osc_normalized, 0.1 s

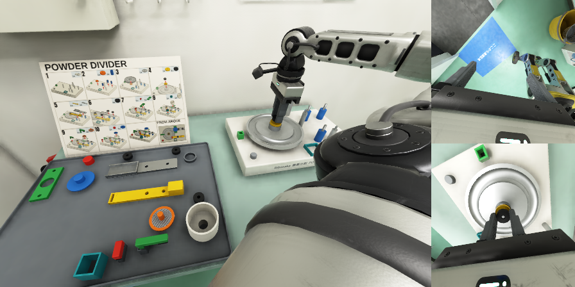R 268 -538 123, 0 0 -100, 72 -70 0, 27. L 215 440 198, 0 0 -100, 0 -100 0, 110. Base. Head -47 42. Camera 97 -61 423, 51 -55 -67, -73 -68 0

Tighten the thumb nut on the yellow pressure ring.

[0.001, 0.000, 0.000, -0.008, 0.011, -0.274, 0.71, 0.000, 0.000, 0.000, 0.000, 0.000, 0.000, -1.00, 0.000, 0.000, 0.000, 0.000, 0.000]
